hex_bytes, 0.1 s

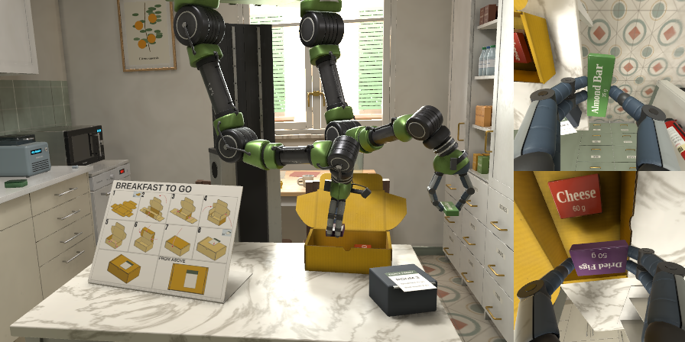R 212 403 1262, -13 99 3, -26 -1 -97, 70, tips 0 -43 145, 12 44 147, -12 44 147. L 512 333 1197, -2 100 -5, 97 0 -24, 27, tips 0 21 145, 12 -23 146, -12 -23 146. Base. Camera 1381, -1 18 98, 100 4 0

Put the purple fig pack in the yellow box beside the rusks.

7FC7F18027FF7F3804908800800800800800800800800800800800800800800800E79800800800800800800800800800800800800
